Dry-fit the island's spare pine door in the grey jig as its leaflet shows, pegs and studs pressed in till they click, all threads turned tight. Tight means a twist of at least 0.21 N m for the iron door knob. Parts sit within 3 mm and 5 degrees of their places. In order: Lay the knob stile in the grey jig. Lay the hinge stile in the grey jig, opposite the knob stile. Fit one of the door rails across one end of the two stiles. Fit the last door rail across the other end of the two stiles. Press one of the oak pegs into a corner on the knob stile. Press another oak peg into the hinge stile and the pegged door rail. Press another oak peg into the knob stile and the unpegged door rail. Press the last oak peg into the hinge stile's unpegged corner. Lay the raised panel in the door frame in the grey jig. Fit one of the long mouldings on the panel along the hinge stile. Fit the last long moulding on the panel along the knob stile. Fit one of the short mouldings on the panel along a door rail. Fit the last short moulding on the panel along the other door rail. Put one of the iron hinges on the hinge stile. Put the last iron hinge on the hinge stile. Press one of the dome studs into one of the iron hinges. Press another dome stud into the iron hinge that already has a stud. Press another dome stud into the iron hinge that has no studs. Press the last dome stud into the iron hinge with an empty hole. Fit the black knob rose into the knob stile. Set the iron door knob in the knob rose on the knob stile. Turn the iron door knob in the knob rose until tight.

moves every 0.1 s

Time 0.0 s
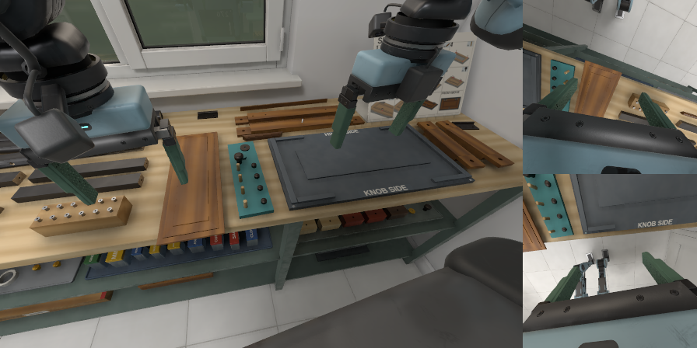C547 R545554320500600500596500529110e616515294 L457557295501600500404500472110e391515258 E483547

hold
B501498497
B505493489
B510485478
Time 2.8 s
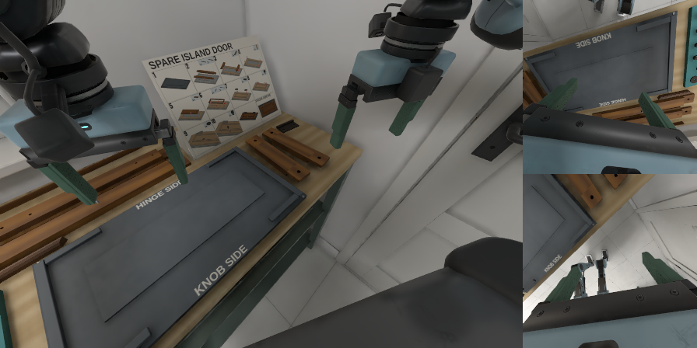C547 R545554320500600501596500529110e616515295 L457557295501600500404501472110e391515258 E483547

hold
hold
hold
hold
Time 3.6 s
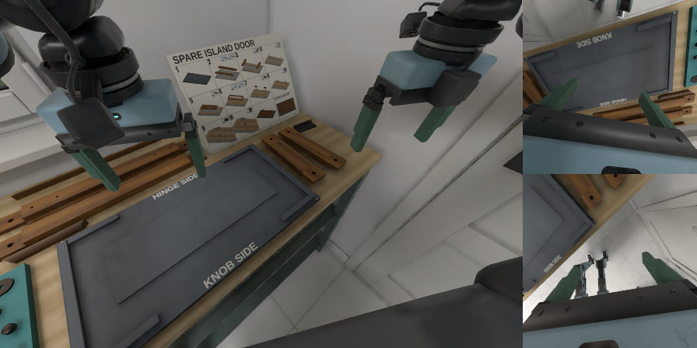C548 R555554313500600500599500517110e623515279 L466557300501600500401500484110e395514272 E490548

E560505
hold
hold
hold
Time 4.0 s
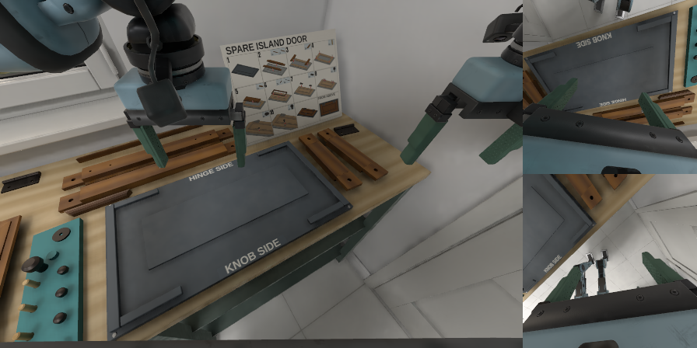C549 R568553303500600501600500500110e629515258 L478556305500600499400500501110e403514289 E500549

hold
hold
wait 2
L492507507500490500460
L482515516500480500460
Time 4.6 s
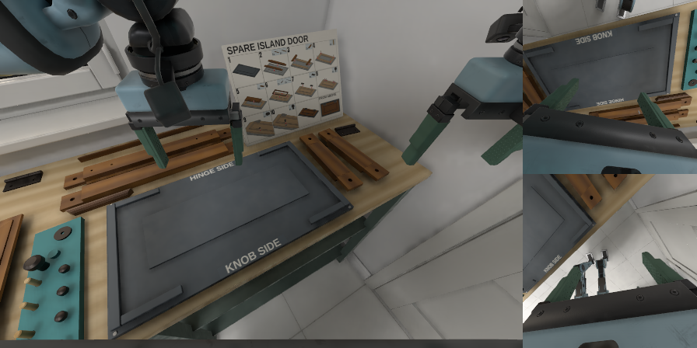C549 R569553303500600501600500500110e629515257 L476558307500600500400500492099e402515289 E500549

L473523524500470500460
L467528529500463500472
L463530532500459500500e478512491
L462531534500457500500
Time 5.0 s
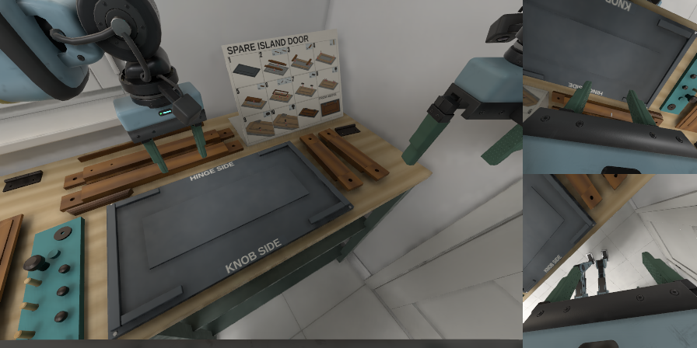C549 R569553303500600501600500500110e630515257 L462570320500600499420500440064e394521286 E500549

L462531534501457500500
L462532534501457500500
L462533534500457500500
L463533533500457500500e493514498
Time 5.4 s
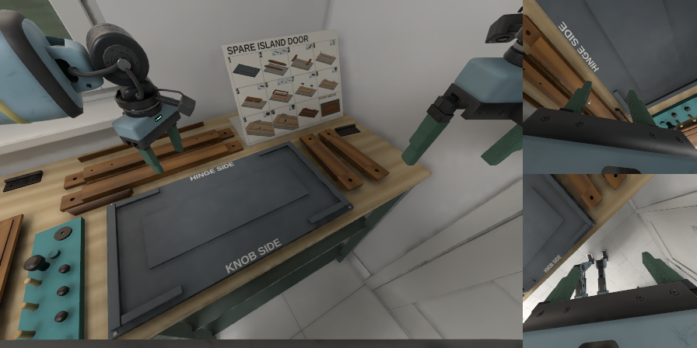C549 R569553303500600501600500500110e630515257 L446584335501600499472499404064e388528284 E500549

L463533533500457500500e496513500
L464532533501459500500e499512502
L468529529501464500500e501514503
L474526524501470500500e503514505
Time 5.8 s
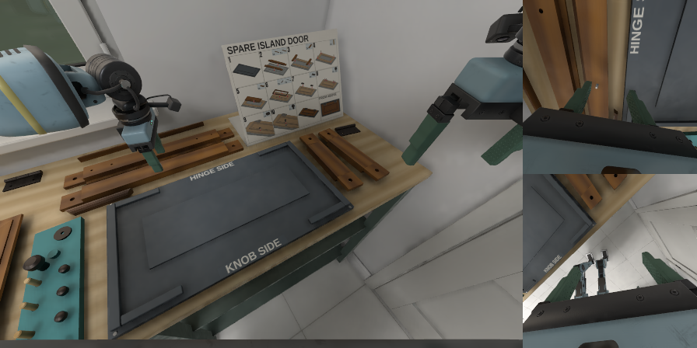C549 R569553303500600501600500500110e630515257 L431597348501600499529499404064e387533284 E500549

L482522517501478500500e504510505
L488518511500486501500
L494510506501493500500
hold
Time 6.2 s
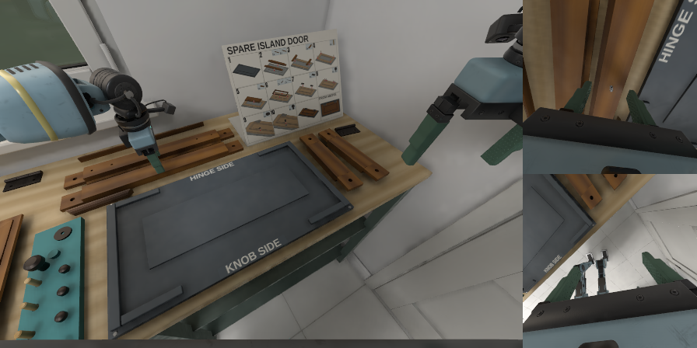C549 R569553303500600501600500500110e629515257 L427604352501600500546500411064e388537286 E500549

L500500500500500500500
hold
hold
hold
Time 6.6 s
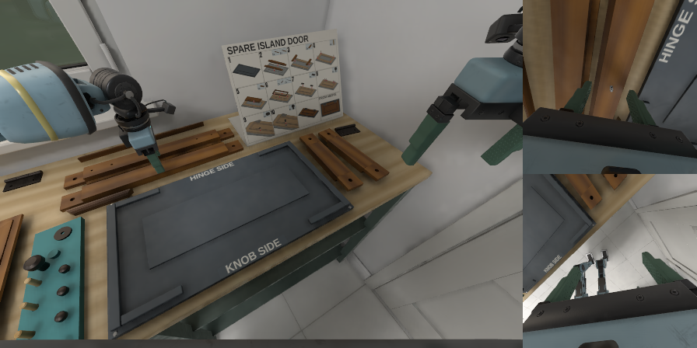C549 R569553303500600500600500500110e629515257 L427604352501600500546500411064e388537286 E500549

L501507499
L502514498500501501500
L502516499
L501512500
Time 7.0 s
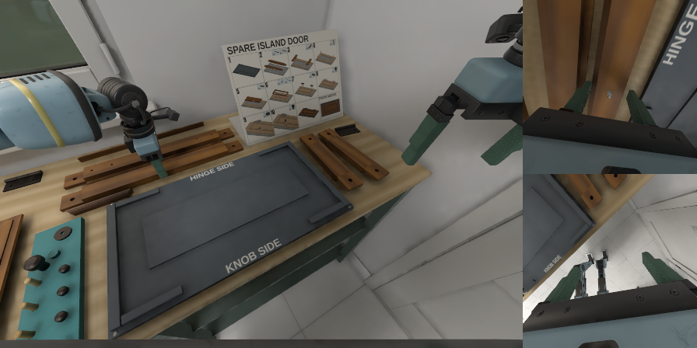C549 R569553303500600500600500500110e629515257 L427609352500600500545500411064e389539286 E500549

L500507500
L500503500
hold
L500500500500500500460
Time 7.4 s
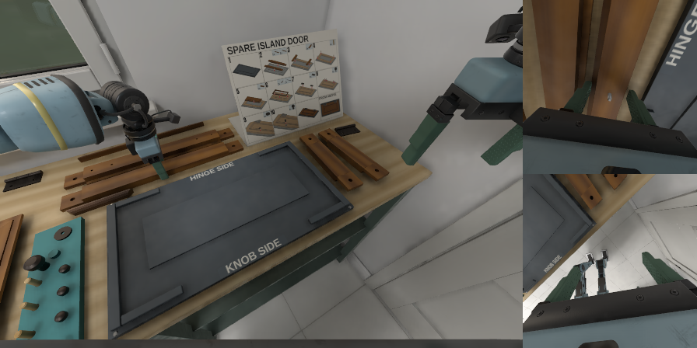C549 R569553303500600501600500500110e629515257 L427611351500600500545500411063e389540286 E500549

L500500500500500500460
L500500500500500500460
L500500500500500500490
L500500500500500500490
L500500500500500500490
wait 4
L500488500
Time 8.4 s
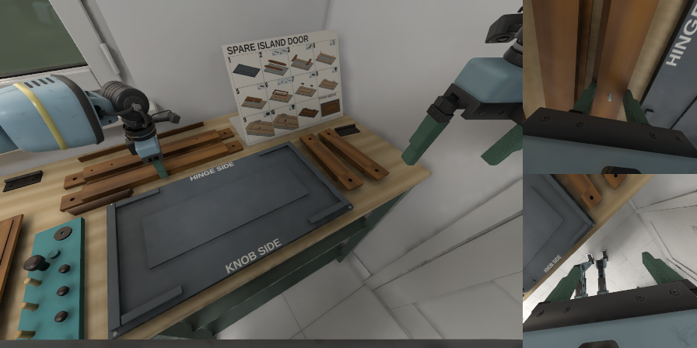C549 R569553303500600501600500500110e629515257 L427611351500600500545500411047e389540286 E500549

L500476498
L500465488501496500500
L502463475500493500500
L516471463500493500500
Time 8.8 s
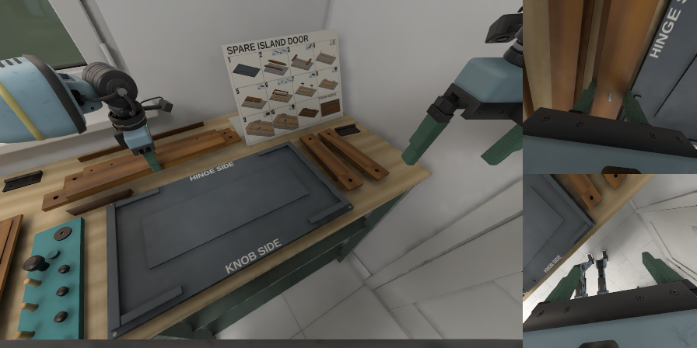C549 R569553303500600500600500500110e629515257 L427598346500600500550500413047e384534282 E500549

L533484456500495500500
L546495457e501492499
L552500461499501500500e511493508
L556503463499503500500e518495514
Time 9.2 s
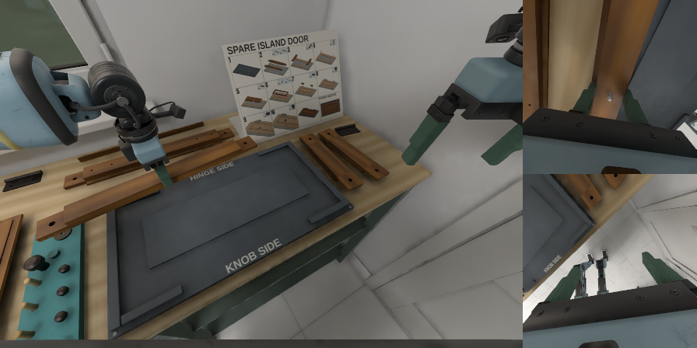C549 R569553303500600500600500500110e630515257 L445594328499600500554501416047e384531281 E500549

L557503464500504500500e523496517
L556504464500504499500e528497519
L555505464499503499500e533497520
L553504466500503500500e537495520
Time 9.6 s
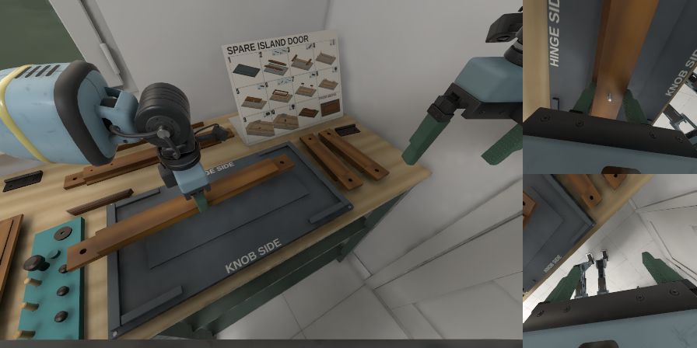C549 R569553303500600501600500500110e630515257 L468596313500600500550500413047e396529289 E500549

L550505467500503500500
L544505472
L536507477499502499500
L526508483500502500500
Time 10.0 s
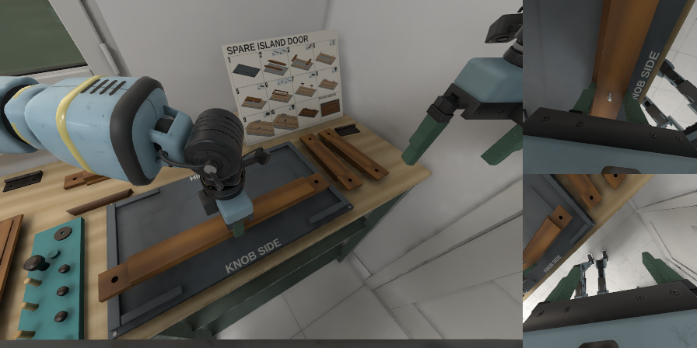C549 R569553303500600500600500500110e629515257 L487599300500600500547500412047e411529296 E500549

L517509489
L508506494
hold
L500499500
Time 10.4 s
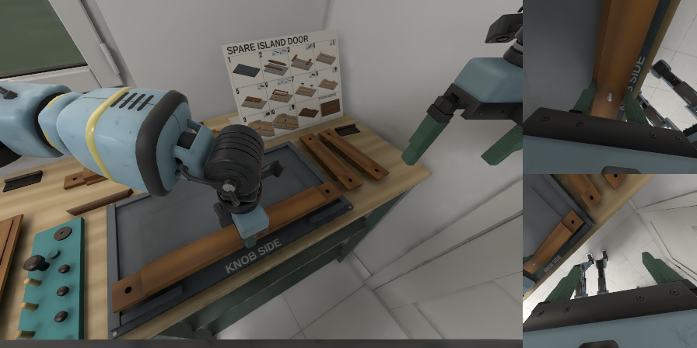C549 R569553303500600500600500500110e629515257 L492602297499600500546500411047e416531298 E500549

hold
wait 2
L500501499499501500500
L500503499498501500500
L500505499
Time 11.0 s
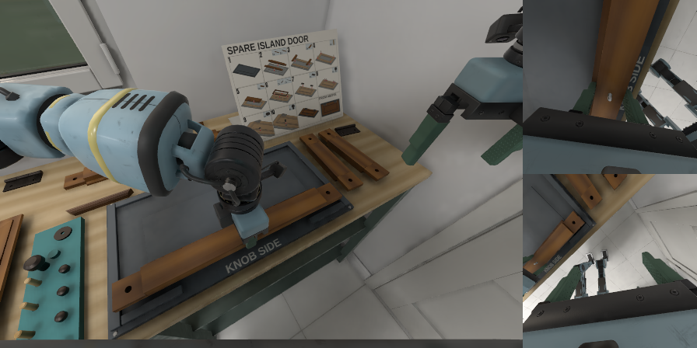C549 R569553303500600501600500500110e630515257 L492602297499600498545499411047e416532298 E500549

L500505500
L500505500
L501503500
L502501500
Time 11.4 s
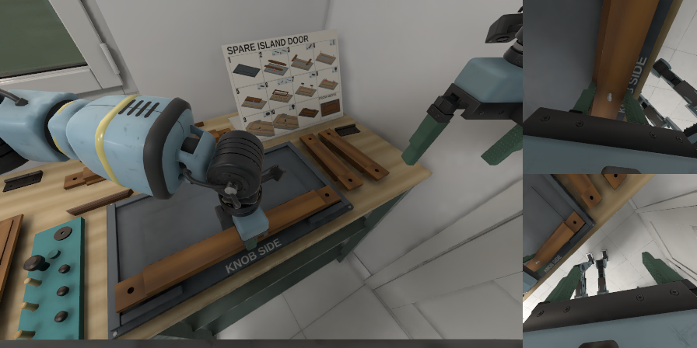C549 R569553303500600500600500500110e630515257 L492605297500600498545499411047e417533298 E500549

L502501501
L501502500
L501502499
L501502498
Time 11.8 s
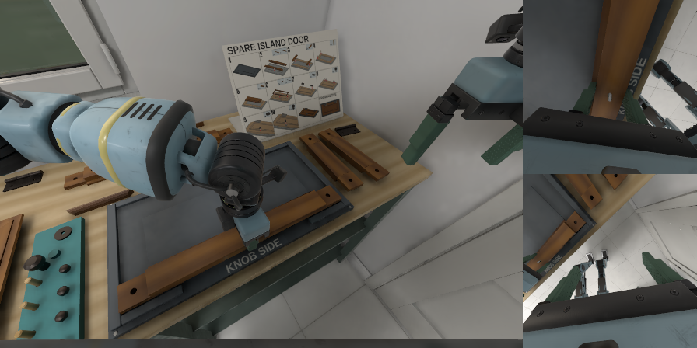C549 R569553303500600501600500500110e630515257 L492605296500600498545499411047e417533298 E500549

L501502498501501500500
L500503498
L500503499
L500502499
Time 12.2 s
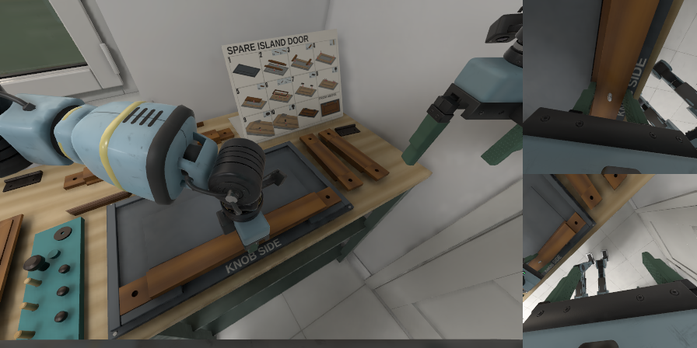C549 R569553303500600500600500500110e630515257 L492607296500600500545500411047e417534298 E500549

hold
L501500500
hold
hold
L500500499500500500512
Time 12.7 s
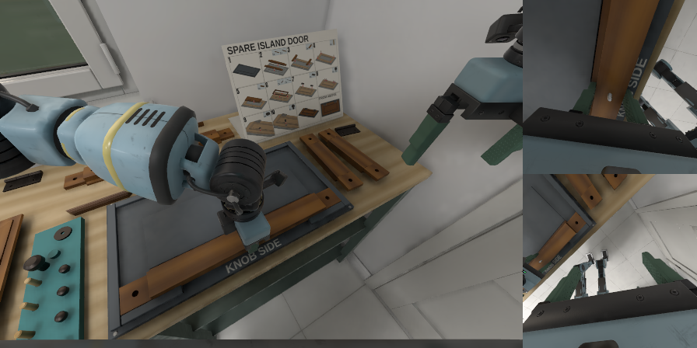C549 R569553303500600500600500500110e630515257 L492607296500600499545499411047e417534299 E500549

hold
hold
hold
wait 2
L498487500e496489498
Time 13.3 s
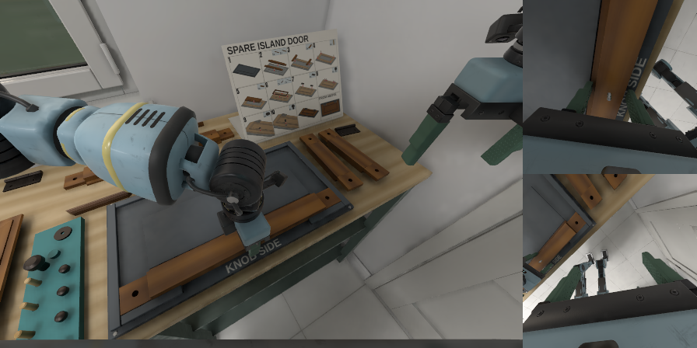C549 R569553303500600500600500500110e630515257 L492607296500600499545499411059e417534299 E500549

L492475500500500500504
L475478499
L456490500
L448497516500500499500
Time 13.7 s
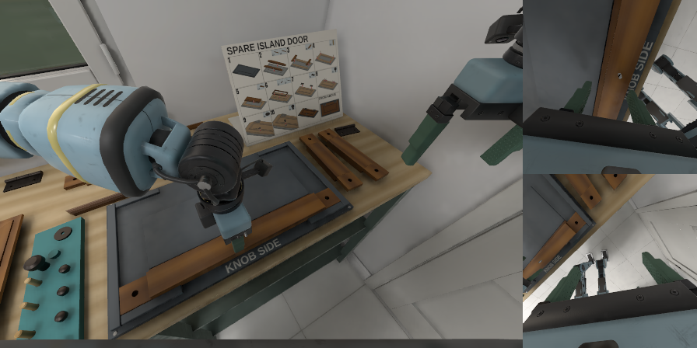C549 R569554303500600501600500500110e629515257 L482600296500600499545500411063e406530295 E500549

L448500533e455504478
L451502544e465502480
L455502548
L457501550
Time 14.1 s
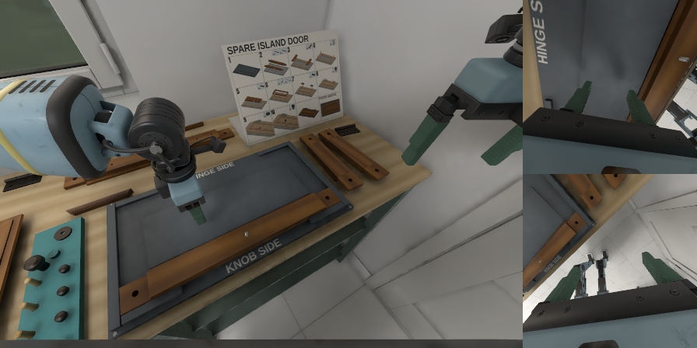C549 R569553303500600500600500500110e630515257 L464600310501600499545499411063e390531286 E500549

L457502551
L459501552
L460501552500500500500
L460501553
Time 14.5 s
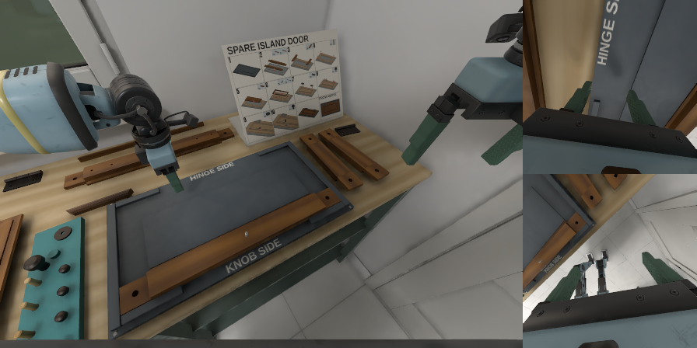C549 R569553303500600501600500500110e630515257 L444600335501600499545499411063e387534284 E500549

L460502553e511502508
L463503551e517503512
L465503548
L470505541
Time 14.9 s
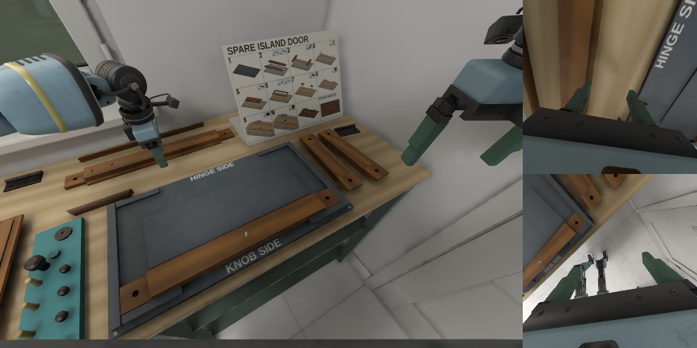C549 R569554303500600501600500500110e630515257 L429602355501600499545498411063e393537289 E500549

L476504535
L483507526
L489508518
L495506510
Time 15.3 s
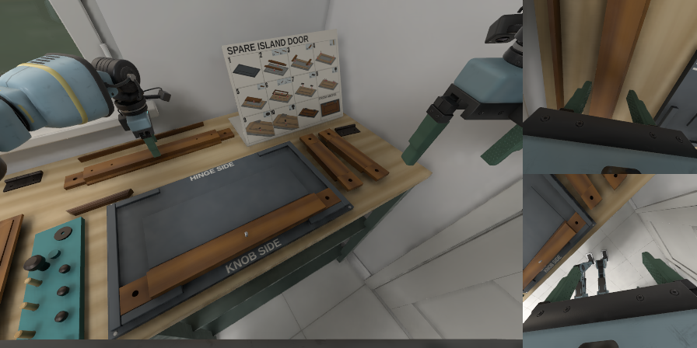C549 R569553303500600501600500500110e629515257 L418604369501600499545499411063e402541294 E500549

hold
hold
hold
hold
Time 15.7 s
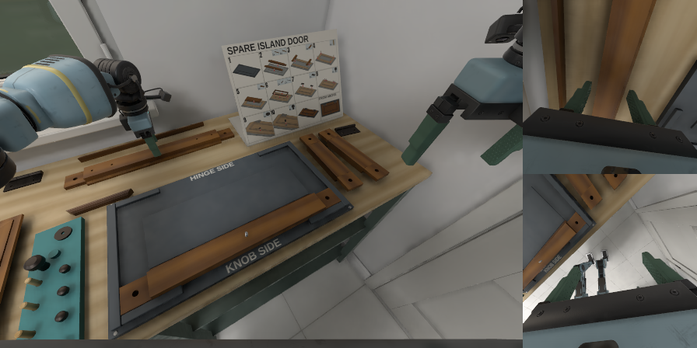C549 R569553303500600501600500500110e629515257 L418605370501600499545499411063e403541295 E500549

L500507500501499500500
L500513500
L500514500
L500510500
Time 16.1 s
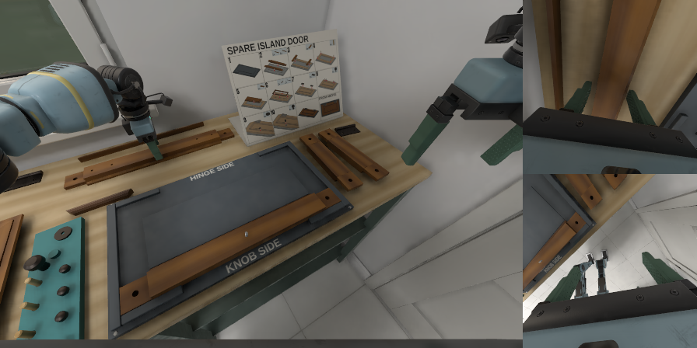C549 R569553303500600501600500500110e630515257 L418609370500600500546500411063e403543294 E500549

L500507500500500501500
hold
L501500500
L500499500500500500460
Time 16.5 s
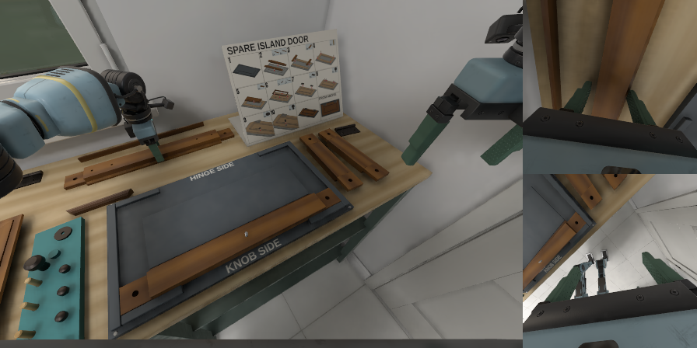C549 R569553303500600501600500500110e629515257 L418611370500600500546500411063e403544294 E500549

L500499500500500500460
L500500500500500500460
L500500500500500500460
L500500500500500500490
L500500500500500500490
L500500500500500500490
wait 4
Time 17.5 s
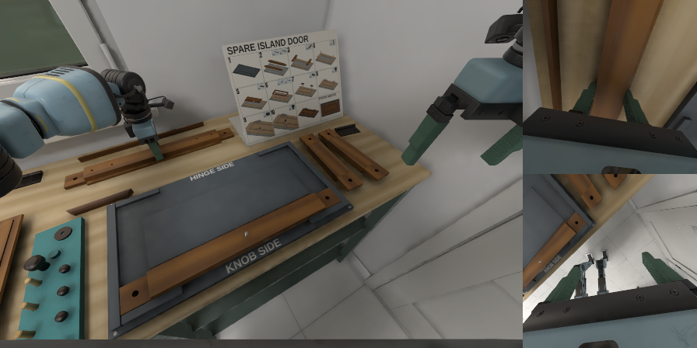C549 R569553303500600501600500500110e630515257 L418611370500600500546501411047e403544294 E500549

L500490499
L500478497500499500500
L500468489500496499500
L502467479500495499500
